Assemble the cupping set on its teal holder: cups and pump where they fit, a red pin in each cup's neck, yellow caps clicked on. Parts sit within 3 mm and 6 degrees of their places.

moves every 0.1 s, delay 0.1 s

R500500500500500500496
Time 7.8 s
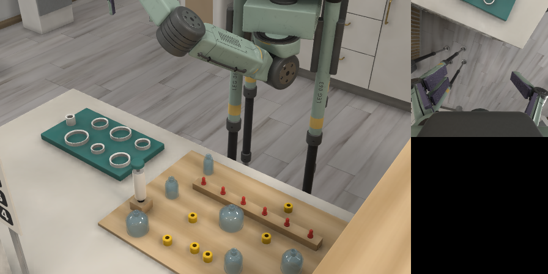C535 R447648615500600500404500529120e485629545

R503502496
R506505489500500500491
R511509479
R516512471500500500489
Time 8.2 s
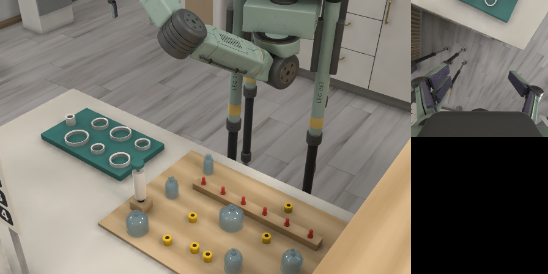C535 R449649613500600500404500529110e486630543

R521516463
R524518459500500500487e535507459
R526520455500500499500e541508458
R527519454500500499486e547505461
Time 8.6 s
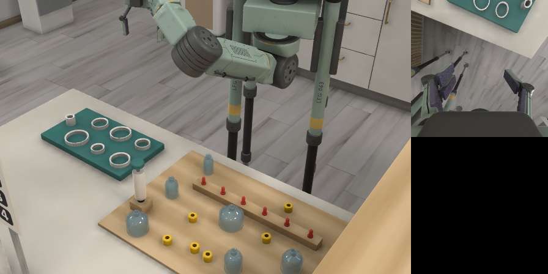C535 R457656597499600500404499529096e496635529

R526520454e547509464
R525520455500500499486e553505468
R526520455e554508471
R526519455499500499487e557507476
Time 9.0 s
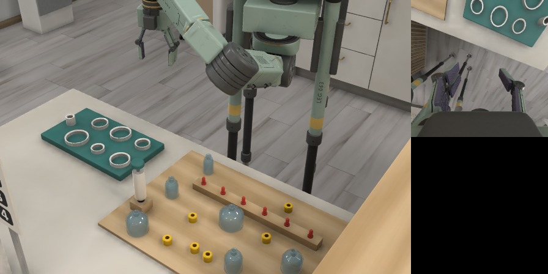C535 R468665578499600501404499529078e516638513

R526519455e556510480
R526520455500500499486e559509485
R525519456e560507490
R526520454499500500488e563505495
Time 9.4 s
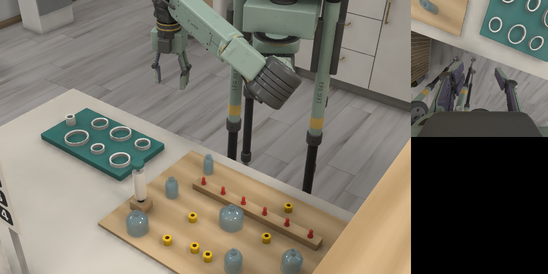C535 R477672562500600501404500529064e539642504

R526520455499500500500e562503501
R525519456500500500490e557506504
R525519456e554506508
R525520455499500500493e550509509
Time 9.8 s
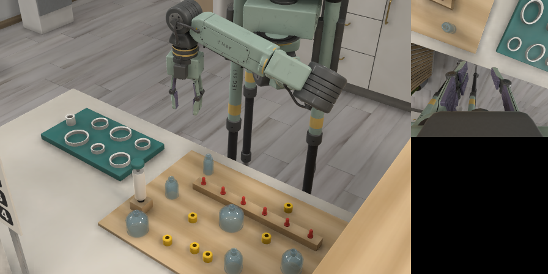C535 R489681542500600501404499529046e565644504

R526521456e547504514
R524521459e541505514
R520520465e530509510
R515519474
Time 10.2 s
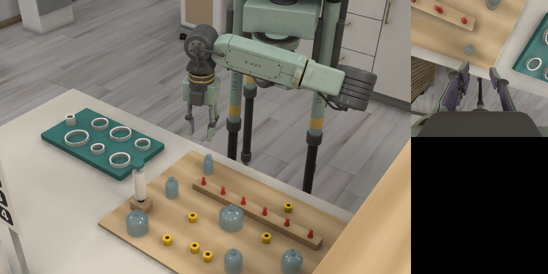C535 R499690524500600500404500529042e585647508

R508516485
R503512493
R501507498
hold
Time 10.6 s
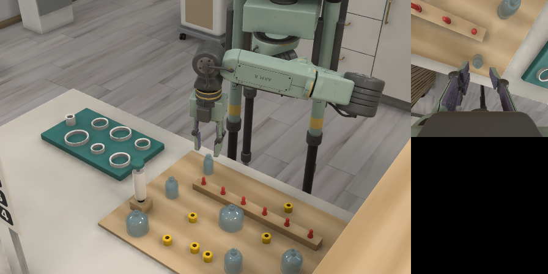C535 R502696518500600500404500529042e591652509

R500501500
hold
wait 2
R500502496
R500506491
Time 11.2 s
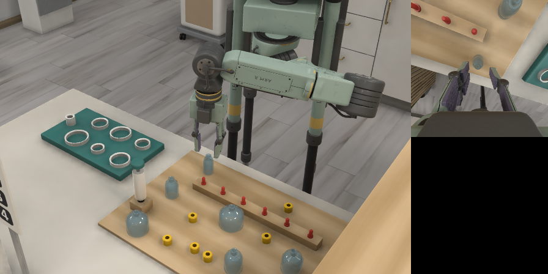C535 R502696518500600500404500529042e591653509

R500515492
R500522497
R501524500
R500521500
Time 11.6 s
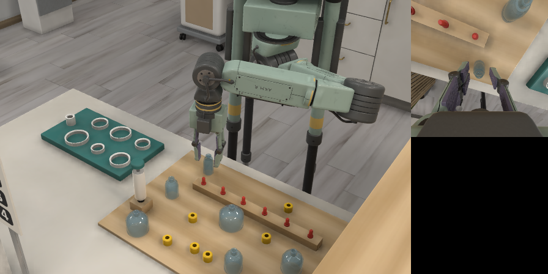C535 R502703516500600500404500529042e591656509

R500516500
R500511500
R500506500
R500502500
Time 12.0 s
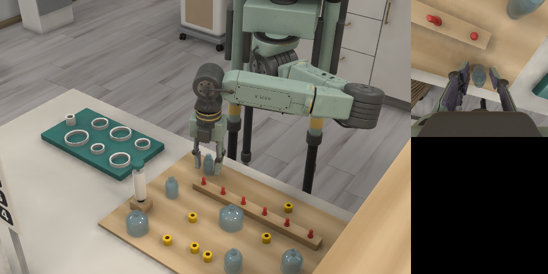C535 R502709516500600500404500529042e592659508

hold
R500499500500500500460
R500500500500500500460
R500500500500500500460
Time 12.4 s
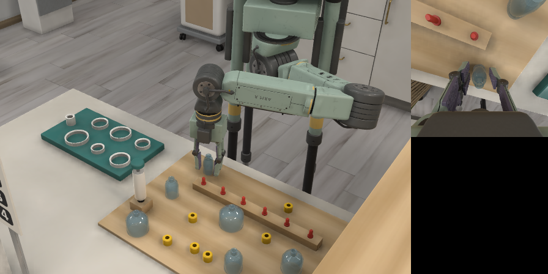C535 R502709516500600500404500529038e592660508

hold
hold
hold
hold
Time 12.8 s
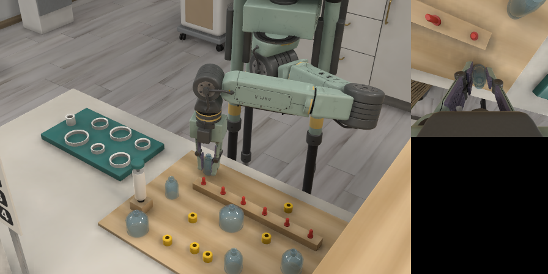C535 R502709516500600500404500529026e592660508

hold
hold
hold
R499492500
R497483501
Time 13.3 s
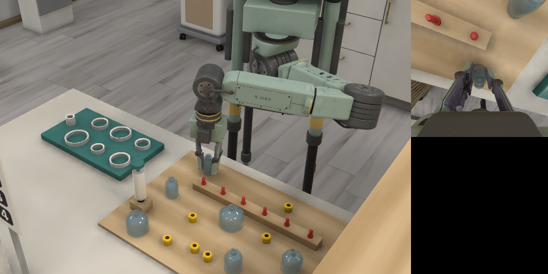C535 R502709516500600500404500529026e592660508

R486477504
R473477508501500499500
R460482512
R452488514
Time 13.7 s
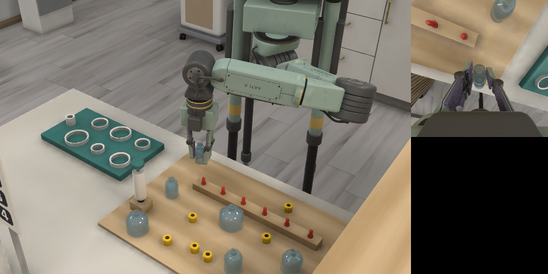C535 R497701517500600500404500529027e585654507

R447494515
R446497515
R446498516
R447498516
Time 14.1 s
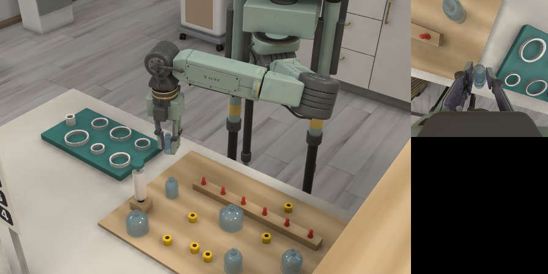C535 R473698524501600501404501529026e563649502

R447498516
R446499515
R446499515
R446500515
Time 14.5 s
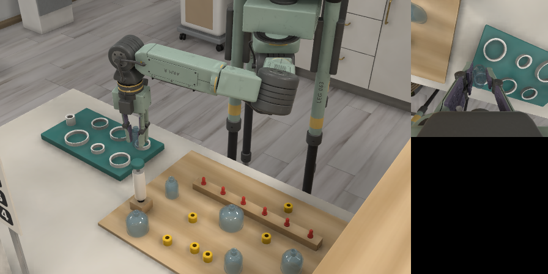C535 R452697530501600501404501529026e540646503

R448501515
R452503514
R460506511
R471509507
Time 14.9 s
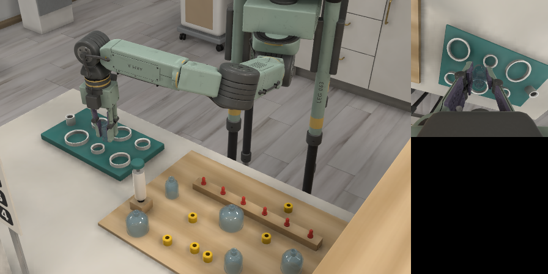C535 R431697537501600501404501529026e518646508

R485510503
R495509501
R499506500
hold
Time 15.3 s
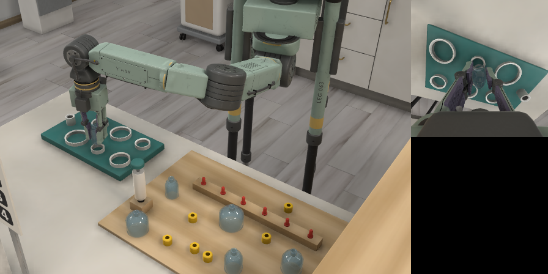C535 R426701538501600501404500529026e511648511

hold
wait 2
R501501496
R502504493
R502508494
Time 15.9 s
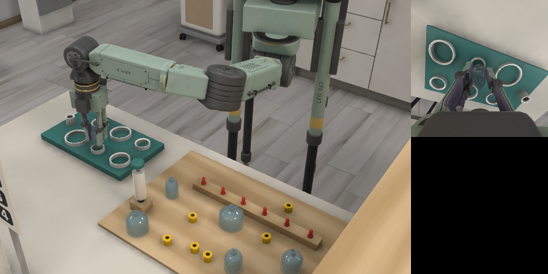C535 R426702537501600501404500529026e511649511

R501511498
R500510500
R500509500
hold
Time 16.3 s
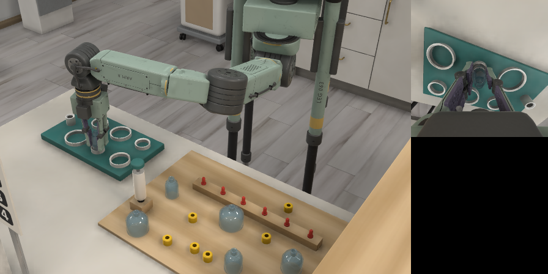C535 R426705536501600500404500529026e512651510

R500502500
hold
hold
R500501500500500500516
hold
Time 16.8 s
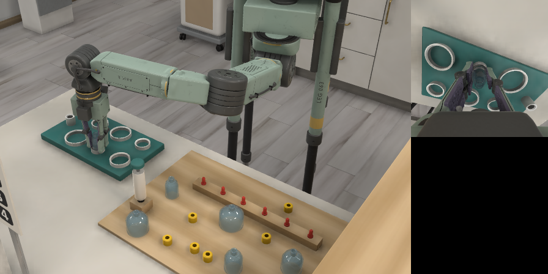C535 R426706536500600501404500529026e512651510

hold
hold
hold
hold
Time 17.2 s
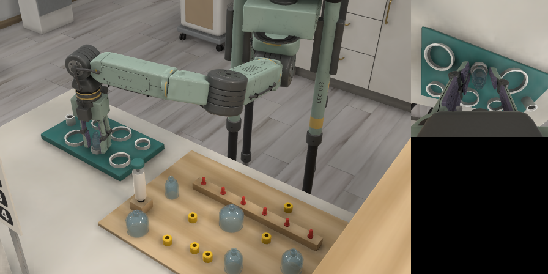C535 R426706536500600500404500529042e512651510

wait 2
R500491500
R500482500
R501470499
R503463496499500500503
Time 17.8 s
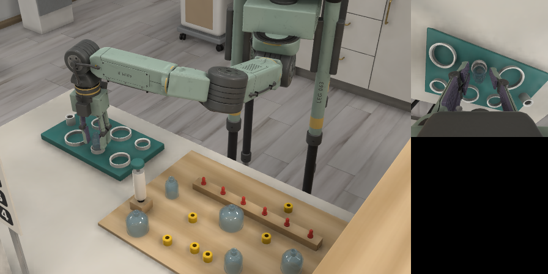C535 R426702536500600500404500529042e512650510

R510464482500501500500
R519472468500503500505
R526485456500504500500
R529494454500505500500
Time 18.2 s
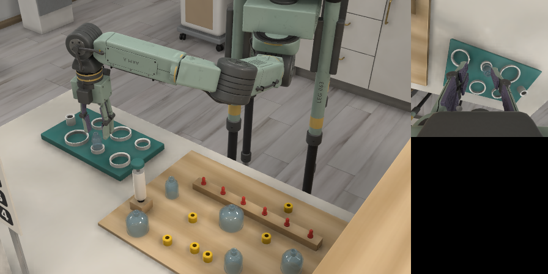C535 R431689528500600500405500532048e517644510

R532501455500505500500
R535502457500506500500
R540502461500506500500
R543503466500506499500
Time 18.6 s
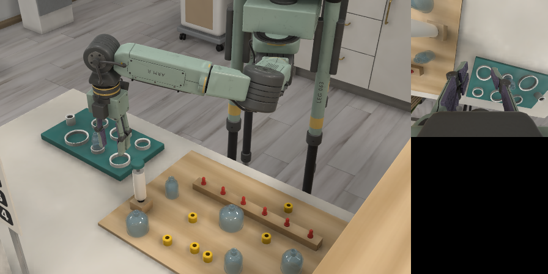C535 R445688509499600500408499539048e531645504

R548503472499506499500
R550503476499507499500
R551504480500506500500
R547505483501505500500
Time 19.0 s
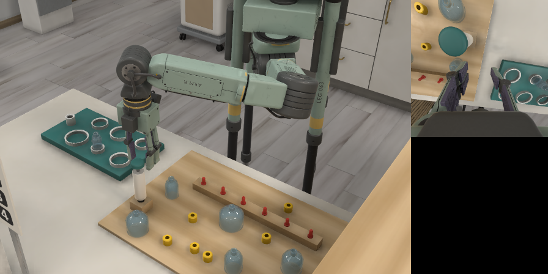C535 R465690498500600499412500547048e550648501

R538508487500504499500e536506502
R526510491500504499500e524505502
R514511496e513504501
R506510498
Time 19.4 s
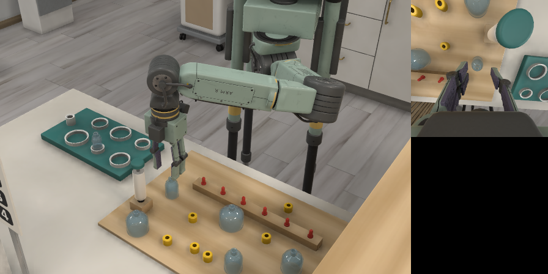C535 R479693493500600500415500552048e566651502

hold
R500502500
hold
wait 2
R500505501
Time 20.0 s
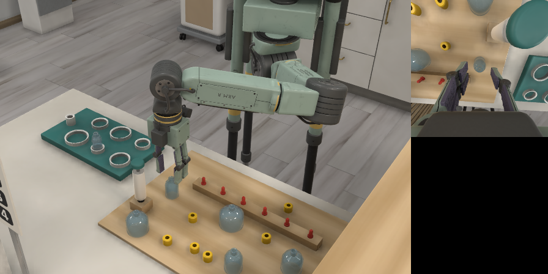C535 R479695493500600500415500552048e568652502

R501510502
R501517502
R500521501
R500523501
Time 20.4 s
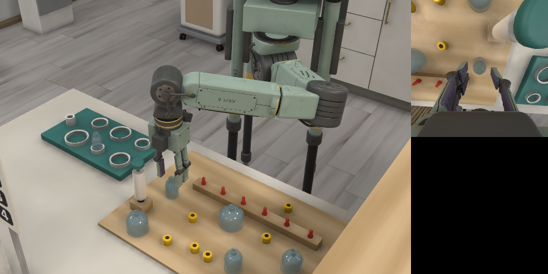C535 R480700493500600500415500552048e568654501

R500520500
R500514500
R500510500
R501505500
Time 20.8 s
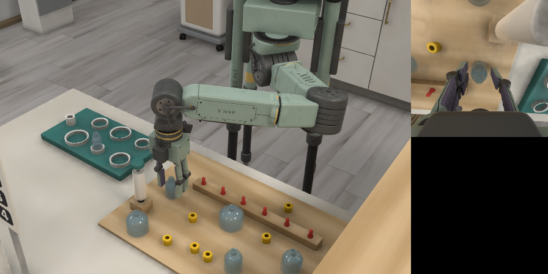C535 R480707494500600500415500552048e569658501

hold
R500500500
R499500500500500500460
R500500500500500500460
R500500500500500500460
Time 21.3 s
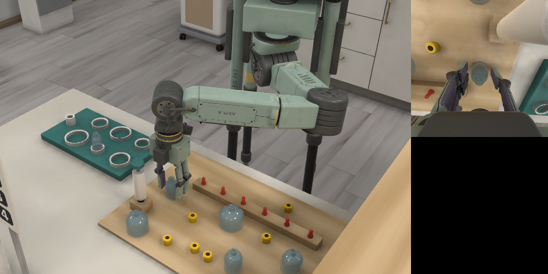C535 R480708494500600500415500552047e569658501

R500499500500500500460
R500500500500500500463
R500500500
hold
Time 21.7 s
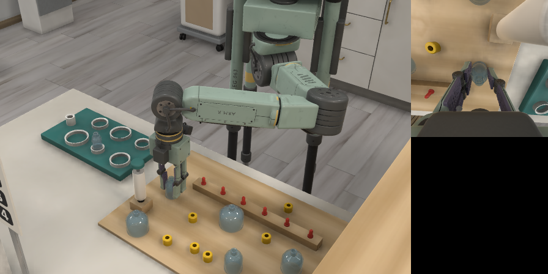C535 R480708494500600500415500552032e569658501

hold
hold
hold
R500492500
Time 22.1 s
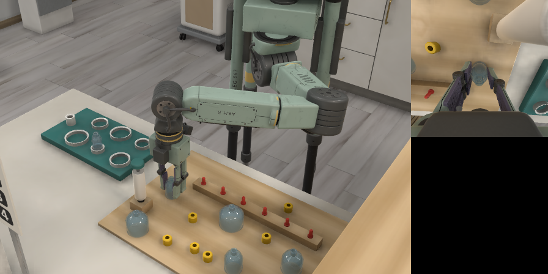C535 R480708494500600500415500552031e569658501

R498485503
R494480513
R489480524
R483484536
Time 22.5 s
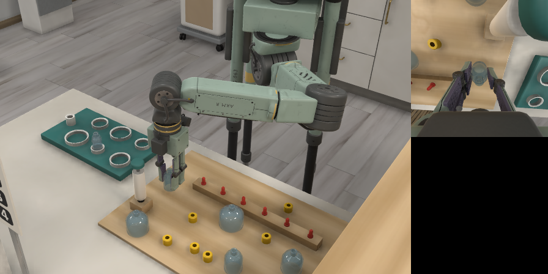C535 R478702497500600500415500552031e568656501

R479490543
R477494547
R477494548
R477495548
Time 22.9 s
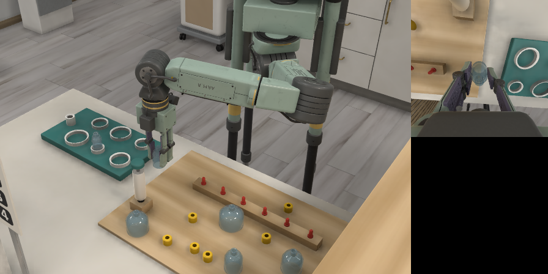C535 R470698514500600499415501552031e559651501

R477496548
R478498545
R480500543
R485504533
